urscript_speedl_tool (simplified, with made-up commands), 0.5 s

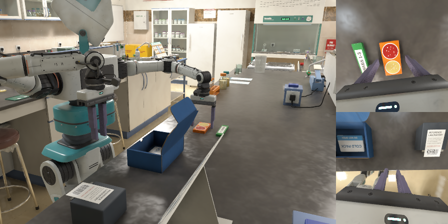R -243 372 951, 0 100 0, -53 0 -84, 30. L 185 520 1464, 0 100 0, -92 0 38, 96. Base. Camera 544, 0 29 96, 100 0 0

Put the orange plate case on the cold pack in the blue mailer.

right: speedl(in_tool([0.000, 0.000, 0.000, 0.00, 0.00, 0.00]), a=5)
right: rq_move(194)
left: speedl(in_tool([0.000, -0.001, 0.014, 0.00, 0.00, 0.00]), a=5)
left: rq_move(141)
set_base([0.000, 0.000, 0.000])
